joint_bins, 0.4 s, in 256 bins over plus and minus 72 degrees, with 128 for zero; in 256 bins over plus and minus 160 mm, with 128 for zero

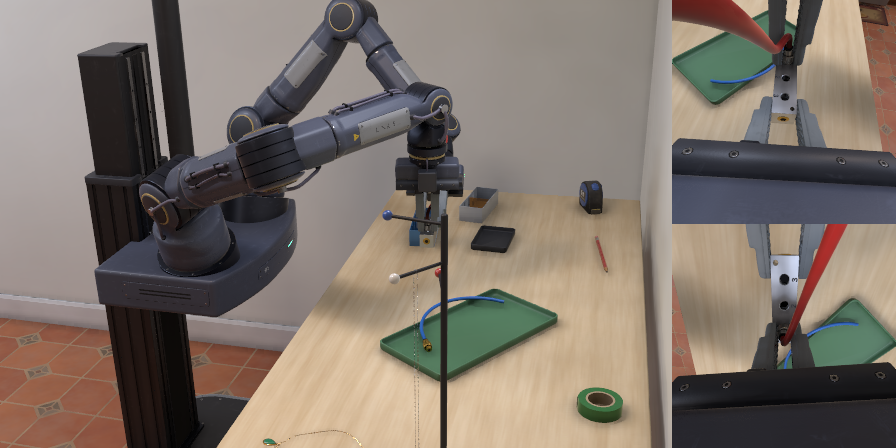R joints 23 57 73 81 -68 96 -51, 523 -130 140, 0 0 -100, 98 20 0, 12. L joints -16 44 -7 95 63 47 59, 516 -63 122, 9 -85 -52, -99 -10 0, 25. Torso joints 448. Camera 818 -1571 734, -29 88 -37, 96 29 -4

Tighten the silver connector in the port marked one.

127 125 123 128 131 125 161 0 128 128 128 128 128 128 128 0 128
